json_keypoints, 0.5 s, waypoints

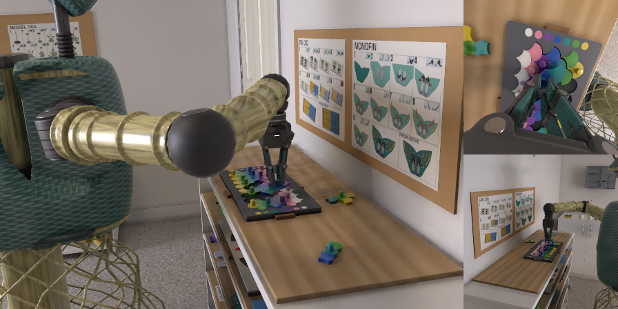R 591 -217 88, 0 -1 -100, -100 3 0, 12. Base. Camera 329 -1420 479, 12 96 -26, 99 -13 -5
{"arm": {"points": [591.3, -216.1, 207.8, 607.0, -217.8, 87.8, 575.2, -217.0, 87.8]}, "base": [0.0, 0.0, 0.000]}

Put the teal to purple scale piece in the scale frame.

{"arm": {"points": [573.6, -183.9, 189.5, 582.7, -182.9, 69.4, 562.9, -185.8, 69.5]}, "base": [-0.1, 0.0, -0.001]}
